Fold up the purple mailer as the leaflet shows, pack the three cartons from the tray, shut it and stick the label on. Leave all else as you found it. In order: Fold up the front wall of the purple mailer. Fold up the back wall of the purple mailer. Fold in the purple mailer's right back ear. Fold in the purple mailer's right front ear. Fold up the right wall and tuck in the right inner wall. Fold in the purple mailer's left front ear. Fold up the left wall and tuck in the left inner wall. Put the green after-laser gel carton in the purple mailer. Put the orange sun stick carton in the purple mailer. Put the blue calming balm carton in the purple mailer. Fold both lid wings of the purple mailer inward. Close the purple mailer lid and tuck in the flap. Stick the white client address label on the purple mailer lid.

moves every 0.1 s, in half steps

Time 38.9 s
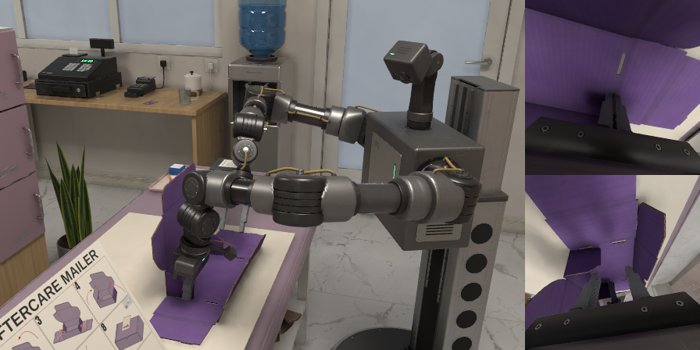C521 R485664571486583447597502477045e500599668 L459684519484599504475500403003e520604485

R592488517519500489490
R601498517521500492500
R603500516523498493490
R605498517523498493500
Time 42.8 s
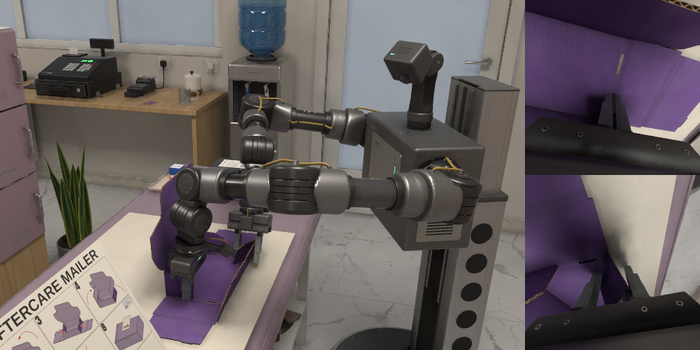C521 R493682559492594467597500474041e498601641 L459684519492600502475500403003e518602492

R493486506500500500486
R489466515500500500506
R488448521
R489442523499500497508e509454528
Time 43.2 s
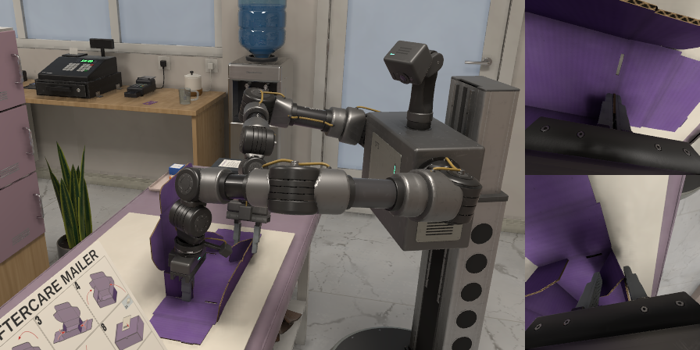C521 R492674562491594467597500474046e498597644 L459684519492600502476501403003e518602492

R492438523
R493440530501500498494
R492460558510498498500
R488482590520496496488
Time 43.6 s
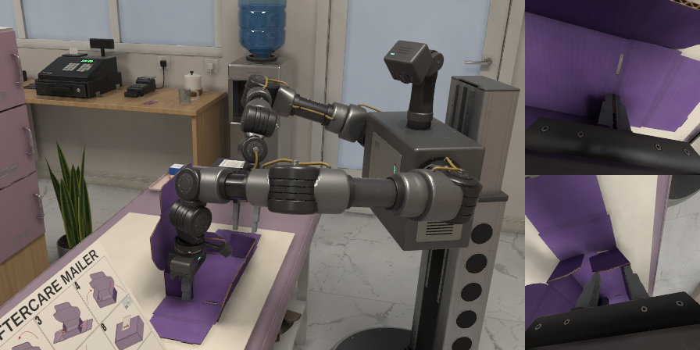C521 R492663571492595470597500475036e500588651 L459684519492600502476500403003e518602493

R489498608523496493500
R487500611526496492494e514472549
R488500614526494492500e521458543
R488502614526494492495e524452538
